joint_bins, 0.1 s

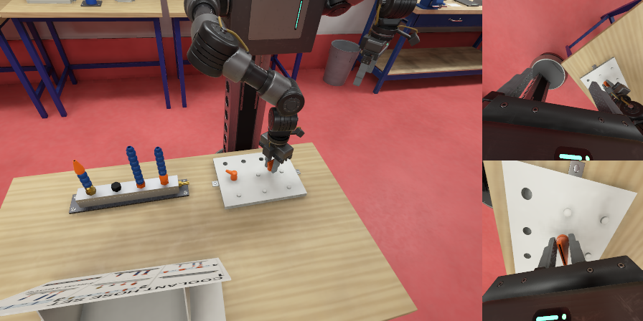R joints 91 11 -119 92 -62 0 58, 512 -109 54, 0 0 -100, 92 39 0, 24. L joints 138 26 -125 125 -57 29 -139, 430 197 337, 0 0 -100, 60 -80 0, 110. Torso joints 774. Base. Camera 1070 -437 729, -65 25 -72, 28 96 8

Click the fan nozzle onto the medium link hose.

136 136 130 137 124 131 132 0 129 128 128 127 128 130 127 255 126 128 128 128
